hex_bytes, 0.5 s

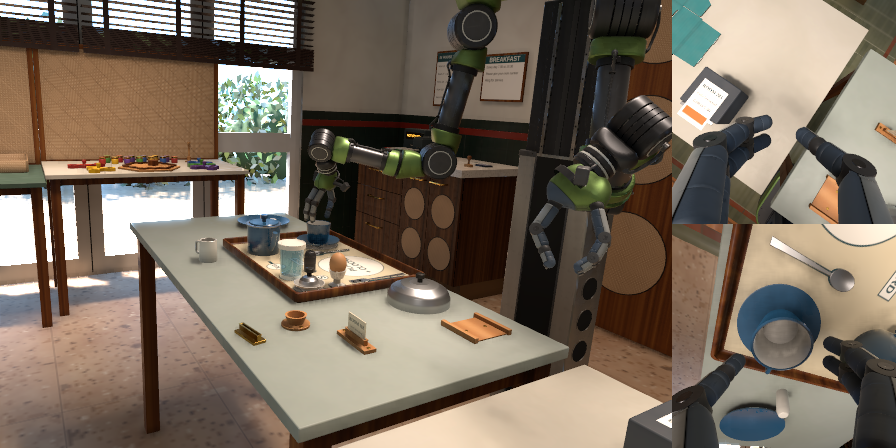R -37 347 1615, -16 99 3, -51 -6 -86, 85, tips 0 -52 146, 12 50 147, -12 50 147. L 360 217 761, -21 90 -37, -87 0 50, 26, tips 0 22 145, 12 -21 146, -12 -21 147. Base. Camera 448, 1 23 97, 100 -5 0

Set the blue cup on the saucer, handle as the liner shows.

7E580975B6865A1B94520800800800800800800800800800800800800800800800CB0800800800800800800800800800800800800
